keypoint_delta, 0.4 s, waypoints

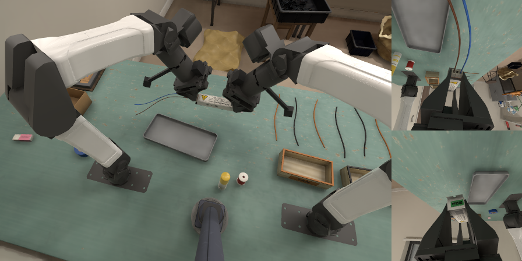R 128 495 387, -48 84 24, -25 13 -96, 31. L -7 490 423, 54 84 -3, 25 -12 96, 21. Camera 1450, 0 86 52, 100 0 0

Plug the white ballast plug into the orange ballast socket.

R499500499497502490502499509 L500499499495503490500501509
